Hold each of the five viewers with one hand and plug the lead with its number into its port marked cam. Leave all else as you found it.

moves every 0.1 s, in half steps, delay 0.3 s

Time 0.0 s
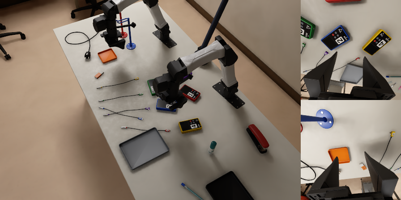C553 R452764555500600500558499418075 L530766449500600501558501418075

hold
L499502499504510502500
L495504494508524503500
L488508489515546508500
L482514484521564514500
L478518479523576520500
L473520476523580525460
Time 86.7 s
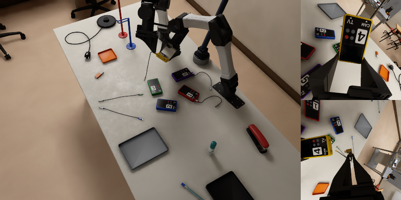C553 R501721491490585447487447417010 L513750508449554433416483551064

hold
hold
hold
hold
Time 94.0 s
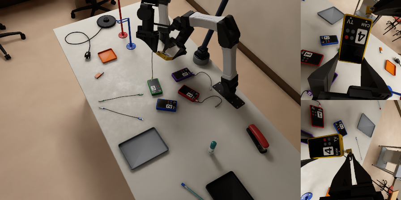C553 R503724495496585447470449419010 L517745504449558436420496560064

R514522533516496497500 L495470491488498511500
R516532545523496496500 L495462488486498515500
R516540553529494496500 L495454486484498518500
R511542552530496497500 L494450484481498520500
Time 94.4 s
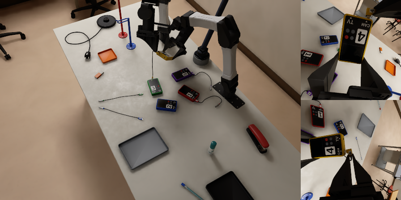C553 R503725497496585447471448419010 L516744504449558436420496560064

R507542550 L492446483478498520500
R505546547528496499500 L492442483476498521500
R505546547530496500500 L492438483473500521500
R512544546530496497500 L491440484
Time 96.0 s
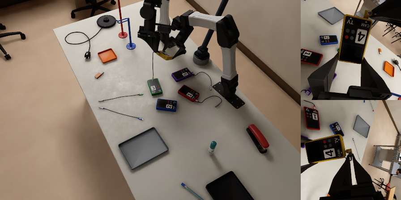C553 R504727497493580440470441425010 L516744505448557436420493559064

R550580630
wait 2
R558592655576478483500 L498408462466492534500
R566604678586474479500 L497398457463492539500
R570610695595472477500 L495388456458490543500
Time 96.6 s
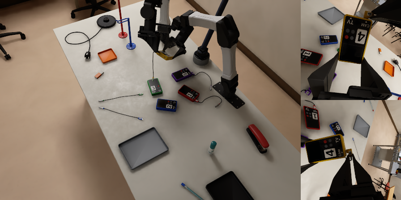C553 R504727497493580441470441425010 L515743505447556437420492560064

R577614711603468474500 L495380453455488549500
R578612712605468473500 L497378452
R576608704602470476500 L500384452456488547500
R557590659580478482500 L501406456464490538500
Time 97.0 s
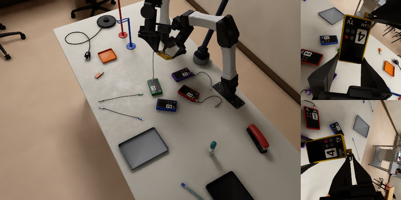C553 R505729498494580441470442424009 L515743505446556437421493561064

R500500500500500500500 L500498500500500500500
hold
hold
L499488496
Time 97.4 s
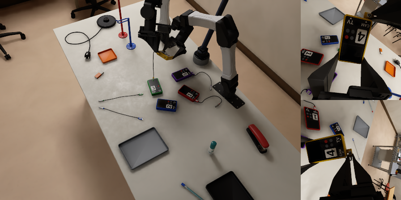C553 R504728497493579439470440426010 L515744506447558438421493561064

hold
hold
R514524530523492496500 L490476495491502511500
R517530536531490496500 L489468494488502514500
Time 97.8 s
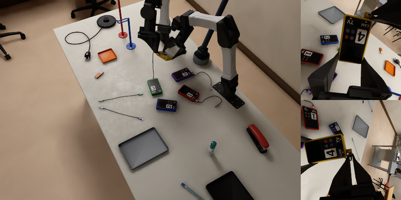C553 R504727496492578437470438427010 L515745506448559438420493560064

R511516512517494498500 L489480499491504505500
R502500487499498499500 L493494504494506500500
R501496483493498498500 L494496505496506498500
hold
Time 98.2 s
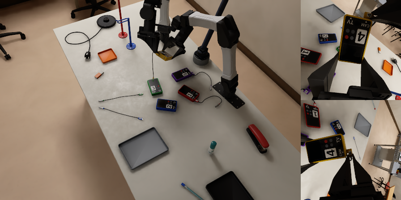C553 R503728497492581442470442424010 L515745506448559438420492559064

R502492487
hold
hold
R510502499499496499500 L490484501493506504500
R518516516510494496510 L489474497488504508500
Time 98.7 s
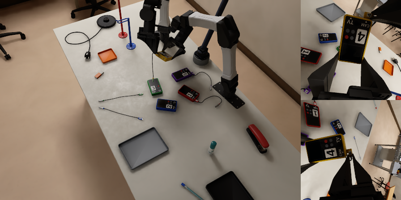C553 R503728496492581442470442424010 L516745506449560439420492559064

R517518519512494495508 L490472495487504509500
R516514515 L490474495
R514512512509494495500 L490474495487504506500
hold
R513508515
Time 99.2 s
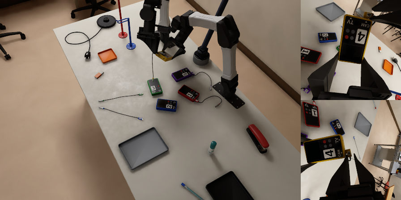C553 R503728496492581442470443424017 L515746506448560439420492560064

R513502521
R514492528
R515484532
R517486531
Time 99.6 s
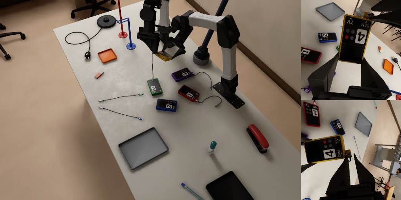C553 R503728496492581442471443424017 L515745506448560439420493560064

R514496525
hold
hold
hold
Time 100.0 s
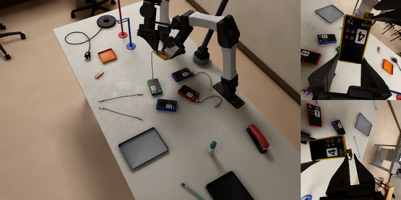C553 R504724499493581442471443423017 L515745506448559438421493561064

R507500507 L496484496
R501486504 L502494496497496508500
R496470498 L505504488501486507500
R492452494 L500502441511468509500
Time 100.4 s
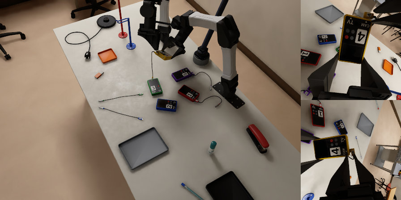C553 R504725500494583444471445422018 L515744506447559438421493561064

R482440495501502499500 L494494392519454512500
R450442507500510500500 L496482364525444515500
R421460520500518500500 L506476360526442517500
R411478526500522500500 L519472354527440518500
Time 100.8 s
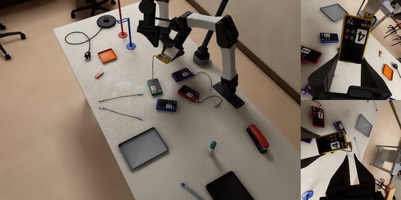C553 R502716499494583444470445422018 L515746496457562434412485544064

R418490525500522500500 L532472353526440520500
R434496522500518500500 L540472359523442520500
R451500517500512500500 L547472369522442521500
R472500511500506500500 L553472374520440522500
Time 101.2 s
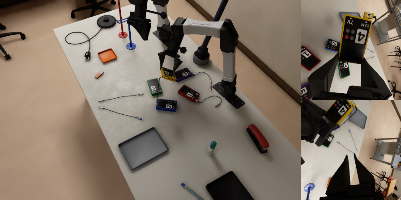C553 R487711503486583445460445427018 L518743470476572434404471503064

L562474377520440525500
L571476379518438526500
L581478387518436529500
L592478393518432529500
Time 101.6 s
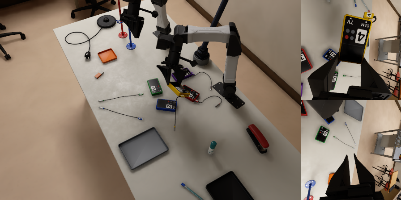C553 R480711506482583446455445430018 L527739446491580440416461461064

L600480399520430531500
L603490408520426531500
L593504419522424531500
L568526438528426528500
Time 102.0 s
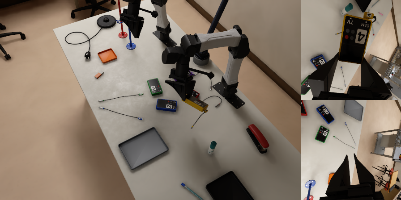C553 R480711506482583446455445430018 L543736426499587450451456424064

L535554461533432522500
L486584494535450509500
L449602524534470499500
L433610545532482490500
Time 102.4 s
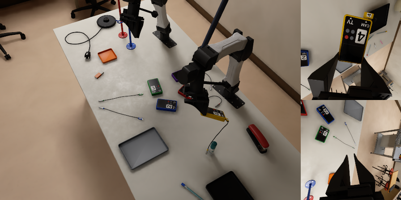C553 R480711506482582446456445430018 L556741415502595468501468405064

L435610553529488485500
L443618554528490480500
L454624547528490477500
L471606531521492478500
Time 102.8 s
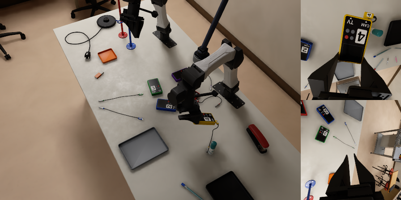C553 R480711506482582446456445430018 L545761421510599490515489402064

L484584515515494481500
L493560504511496485500
L499544499506496489500
L501530499505498493500
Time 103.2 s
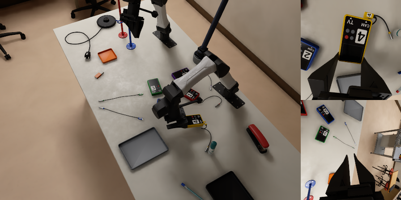C553 R480711506482582446456445430018 L539780428524597506519501402064

L501520499503498494500
hold
L503502500502498496510
L504496502
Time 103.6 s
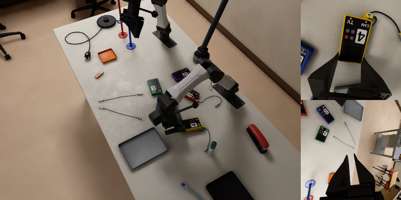C553 R480711506482582446456445430018 L538787428528595510521504402064

L506492503
L506492500
L503490497500500500500
hold
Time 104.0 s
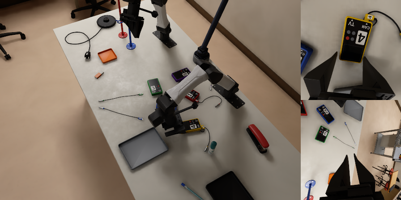C553 R480711506482582446456445430018 L539787428529595511521504402074

hold
hold
L500472497495502507500
L492450494488504516500
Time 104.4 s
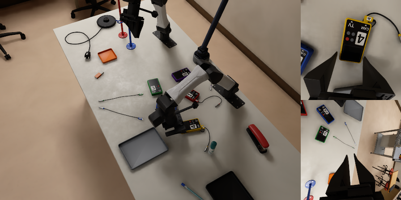C553 R480711506482582446456445430018 L539786428530595511521504402074

L454442490481504533500
L413452490478502544500
L377472492479502551500
L364490496485502552460
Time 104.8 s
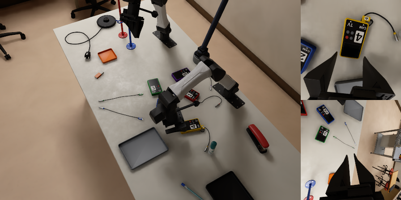C553 R480711506482582446455445430018 L536780427520598504519500402074

L356500501489504550460
L352504506492504548460
L352504509495504548471
L355502512495506548500
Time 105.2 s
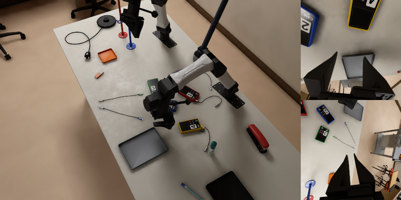C553 R480711506482582446456445430018 L512776425487599493518495402053

L355498518497508548500
L358498525499508547500
L387510527499508538500
L424526523500506527500
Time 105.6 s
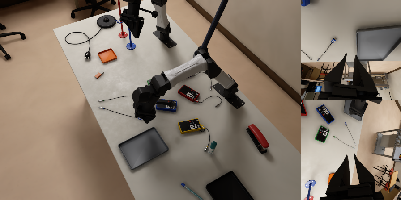C553 R480711506482582446456445430018 L485777428458590491515497401024

L461540516501504513500
L483538508501502507500
L494524503
hold
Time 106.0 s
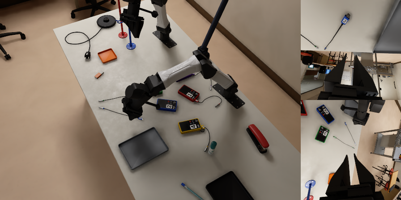C553 R480711506482582446456445430018 L469781432441580493511499401024

hold
L500506500
L501508501501500499500
L502522511505510493500
L506536519506522486500
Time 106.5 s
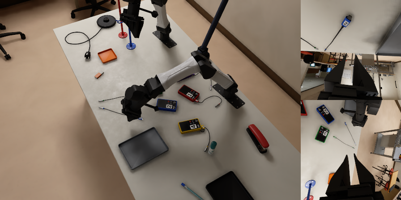C553 R480711506482582446456445430018 L468783432440579493511499401024

L509536522506524486500
L505526517505520490500
L501516510
L500508506501506499500
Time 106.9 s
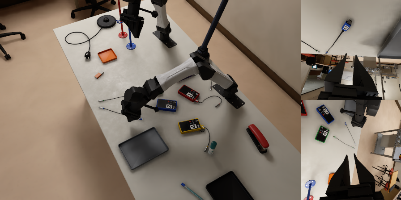C553 R480711506482582446456445430018 L469787434444583500503501400024

hold
hold
L499488501
L499470501501504499500
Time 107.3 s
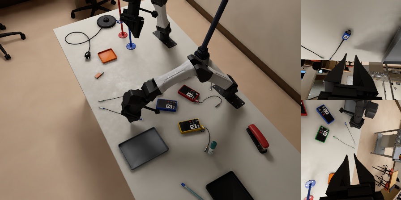C553 R480711506482582446456445430018 L469789436446584504496503400024

L515454505500516494500
L533456510499528490500
L547484517501536489500
L547506519500536492500
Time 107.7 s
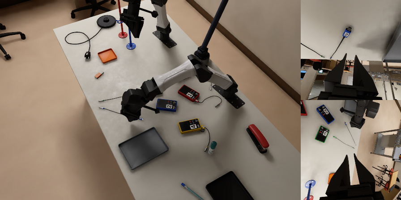C553 R480711506482582446456445430018 L470786436448585505495503400024

L540522521502532493500
L533526519503524492500
L519510510502514496500
L511506506
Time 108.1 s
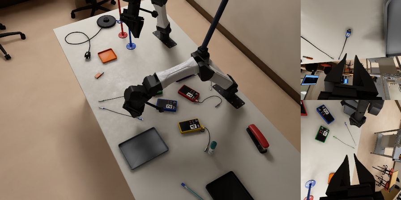C553 R480711506482582446456445430018 L478784439456588516474504404024

hold
hold
L504514507501504499500
L504530510
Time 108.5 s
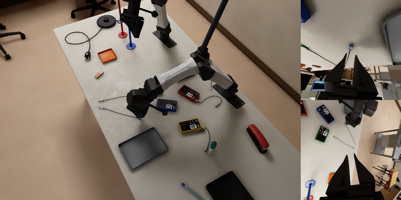C553 R480711506482582446456445430018 L480786440459589519467505406024

L504540507501504499500
L500538503
L500534503
L500526506
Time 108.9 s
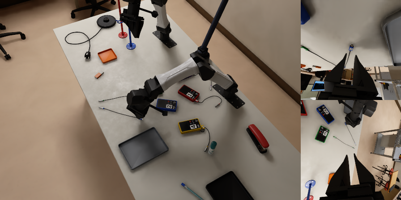C553 R480711506482582446456445430018 L481789441460589520465505406024

hold
hold
L498516504
L498518504
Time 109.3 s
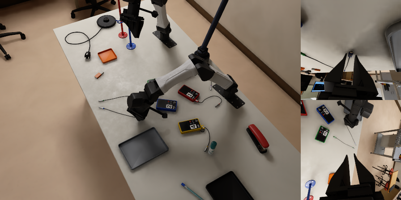C553 R480711506482582446456445430018 L481794441460589520465505406024

hold
hold
L497512503
L497510503500502500476
L498508504
L499510501
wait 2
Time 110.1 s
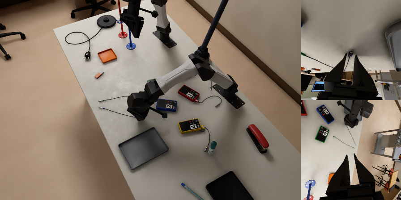C553 R480711506482582446456445430018 L481794442460589520465505407010

hold
L512500495499496499500
L526490487499490499500
L555486486499482496500
L577484484499474496500
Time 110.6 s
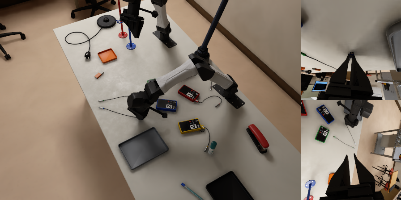C553 R480711506482582446456445430018 L481794441459589520465505406010

L590486486499470496500
L597490491502468496500
L602492494499464496500
L608494497499458496500
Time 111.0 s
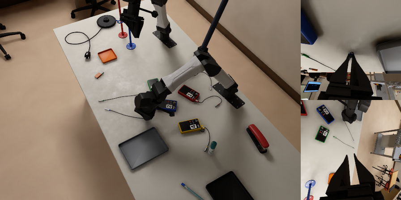C553 R480711506482582446456445430018 L494791439458590513479505402010

L609496501499454496500
L610500509499454496500
L607500520497456497500
L603498531497460497500
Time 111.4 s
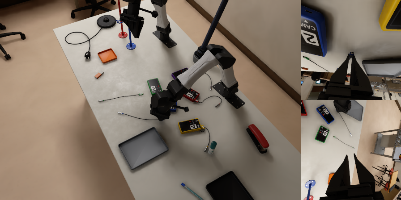C553 R480711506482582446456445430018 L513790438458591502505505400010

L603500542496466498500
L598506546497472500500
L581510540
L559510533
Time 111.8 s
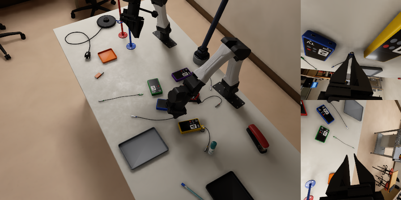C553 R480711506482582446456445430018 L533790443461591490530503405010

L543512523
L529512514
L517512509
L508512503
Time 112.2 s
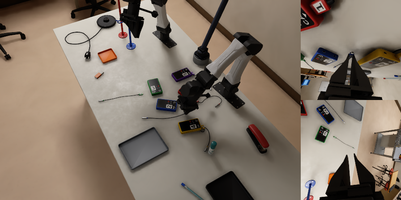C553 R480711506482582446456445430018 L545792450461591487536502407010

L504510499
L501504499500500500512
L500500500
L505498490494498497500
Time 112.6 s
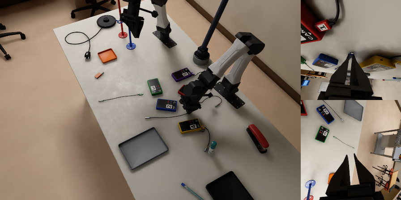C553 R480711506482582446456445430018 L548794451461591487536502407010

L505496490
hold
L502496496
hold
